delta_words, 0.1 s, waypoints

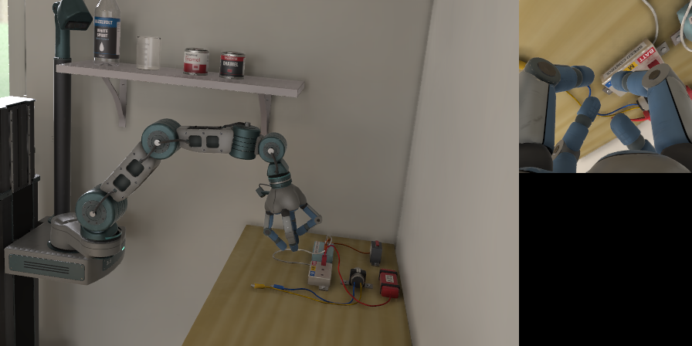R 142 573 1497, 30 95 -4, 95 -31 -9, 32, tips 0 -30 157, 22 0 158, 0 21 124, -22 0 158. Base. Camera 678, 2 25 97, 100 -9 0

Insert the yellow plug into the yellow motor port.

R left 49 down 7 near 52 tipaway 1 ccw 3 tipleft 8t500500500i500500500m500500500r500500500 B500500500
